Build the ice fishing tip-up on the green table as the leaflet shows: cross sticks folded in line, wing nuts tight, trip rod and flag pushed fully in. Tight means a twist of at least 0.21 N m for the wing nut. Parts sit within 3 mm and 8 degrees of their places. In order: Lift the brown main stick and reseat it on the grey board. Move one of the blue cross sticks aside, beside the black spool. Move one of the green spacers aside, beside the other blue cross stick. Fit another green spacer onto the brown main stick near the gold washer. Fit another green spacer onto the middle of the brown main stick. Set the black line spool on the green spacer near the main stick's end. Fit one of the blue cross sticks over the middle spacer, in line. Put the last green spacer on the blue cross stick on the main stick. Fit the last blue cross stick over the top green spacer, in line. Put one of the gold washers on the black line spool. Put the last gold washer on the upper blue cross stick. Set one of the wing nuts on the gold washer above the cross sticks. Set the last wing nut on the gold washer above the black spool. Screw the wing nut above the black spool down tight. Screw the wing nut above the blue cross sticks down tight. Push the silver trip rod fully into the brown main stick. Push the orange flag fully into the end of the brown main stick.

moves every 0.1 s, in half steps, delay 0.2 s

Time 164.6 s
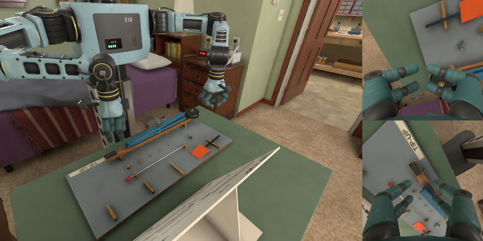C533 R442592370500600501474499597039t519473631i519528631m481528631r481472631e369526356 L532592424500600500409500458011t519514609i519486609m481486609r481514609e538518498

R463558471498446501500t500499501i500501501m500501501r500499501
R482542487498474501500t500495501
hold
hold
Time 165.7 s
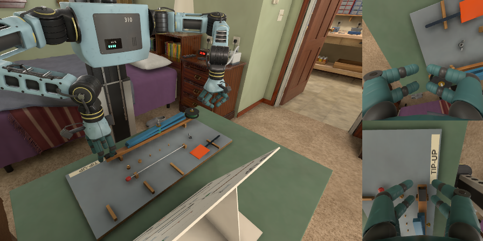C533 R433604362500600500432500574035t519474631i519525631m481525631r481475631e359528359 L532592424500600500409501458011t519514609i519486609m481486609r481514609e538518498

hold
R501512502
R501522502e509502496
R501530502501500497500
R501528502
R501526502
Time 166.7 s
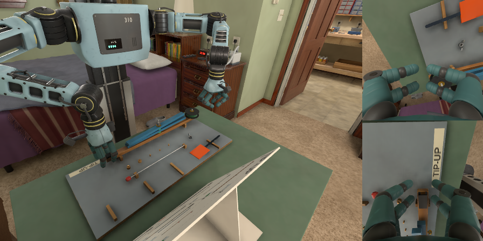C533 R433610362501600501432500574035t519474631i519525631m481525631r481475631e361529358 L532592424500600500409501458011t519514609i519486609m481486609r481514609e538518498

L499500503
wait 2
Rt500505500i500494500m500494500r500506500
hold
Rt500505500i500494500m500494500r500506500
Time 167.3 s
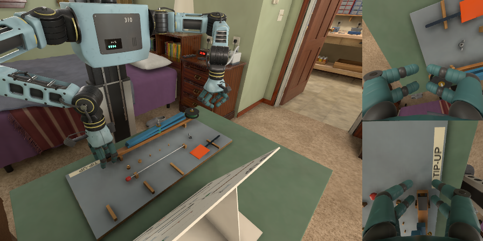C533 R433611362501600501432500574035t519474631i519525631m481525631r481475631e361529358 L532593424500600500409501458011t519514609i519486609m481486609r481514609e538518498

Rt500505500i500496500m500496500r500504500
Rt500503499i500494498m500494498r500506498
Rt500506498i500490496m500489496r500511496
Rt500501500i500499500m500499500r500502500
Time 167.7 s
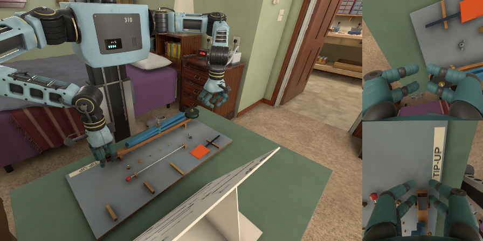C533 R433611362501600501432500574022t519481631i519519631m481519632r481481632e361529358 L532593424500600500409501458011t519514609i519486609m481486609r481514609e538518498

Ri500503501m500499500r500501500
hold
hold
L489510493
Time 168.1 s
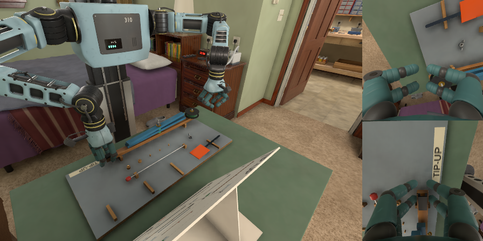C533 R433611362501600501432500574017t519483631i519516630m481519631r481481631e361529358 L532593424500600500409501458011t519514609i519486609m481486609r481514609e538518498

Rm500498499r500503499 L478522481
Rm500497499 L458536462
L441542445
L427546436498500501500
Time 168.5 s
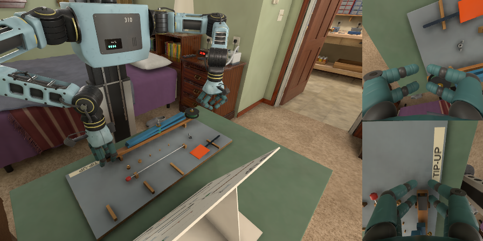C533 R433611362501600500432500574019t519483631i519518631m481519631r481481631e361529358 L530595422500600501409501457011t519514609i519486609m481486609r481514609e538518496

Rr500503499 L421548432
Rm500496499r500504499 L421548432
L423550433e463530414
L437546447e466522427
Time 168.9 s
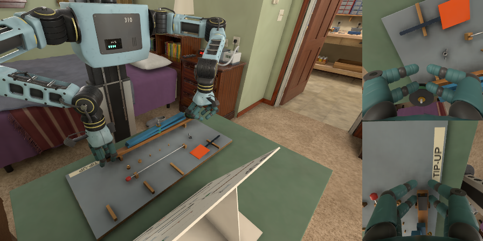C533 R433611362501600501432500574019t519483631i519518631m481519631r481481631e361529358 L519603411500600501409500457011t519514609i519486609m481486609r481514609e535523484

L454542462e471522447
L475526479
Rm500495499r500504499
L497504499
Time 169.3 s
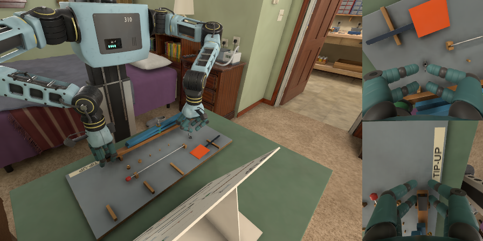C533 R433611362501600501432500574019t519483631i519518631m481519631r481482631e361529358 L509610402500600501409500458011t519514609i519486609m481486609r481514609e530527471

Rr500505499
hold
hold
Rm500495499
hold
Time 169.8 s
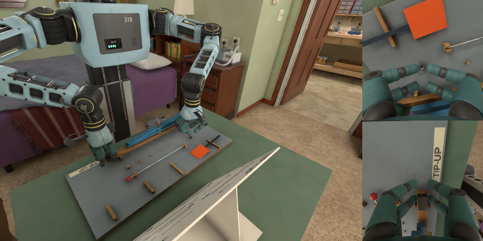C533 R433611362501600501432500574019t519483631i519518631m481518631r481482631e361529358 L508612402500600500409500458011t519514609i519486609m481486609r481514609e529528470

Rr500506499 L501498504
hold
hold
Rm500494498r500506498
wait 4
Rm500494498
Rr500507497
hold
L501506502
L501520502
Rm500493498 L501532504
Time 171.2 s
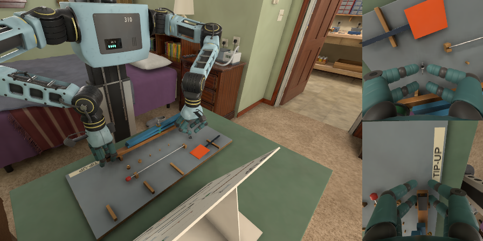C533 R433611362501600501432500574019t519483631i519518631m481518631r481482631e361529358 L508611402500600500409500458011t519514609i519486609m481486609r481514609e529528470

L500534504
L499530503
L499524503
L499520503
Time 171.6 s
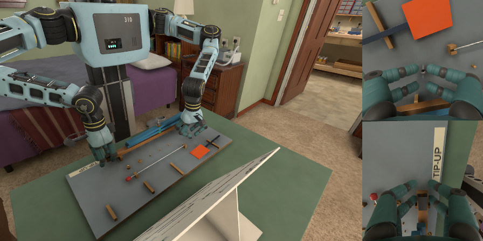C533 R433611362501600501432500574019t519483631i519518631m481518631r481482631e361529358 L509616402500600500409500457011t519514609i519486609m481486609r481514609e528530470

hold
hold
Rm500493497r500508498
hold
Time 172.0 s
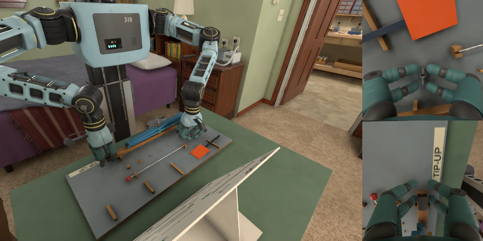C533 R433611362501600501432500574019t519483631i519518631m481518631r481482631e361529358 L508620402500600500409500458011t519514609i519486609m481486609r481514609e527532469

hold
Lt500495500i500505500m500505500r500495500
hold
Rm500492498 Lt500495500i500505500m500505500r500495500
Lt500495500i500505500m500505500r500495500
Lt500495500i500505500m500505500r500495500
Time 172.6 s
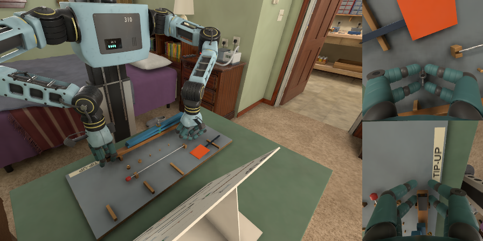C533 R433611362501600501432500574019t519483631i519518631m481518631r481482631e361529358 L508620402500600500409500458004t519510609i519490609m481490609r481510609e527532469

Lt500499499i500501499m500501499r500499499
Lt500499498i500503497m500502498r500498498
Lm500502497
Lm500502498
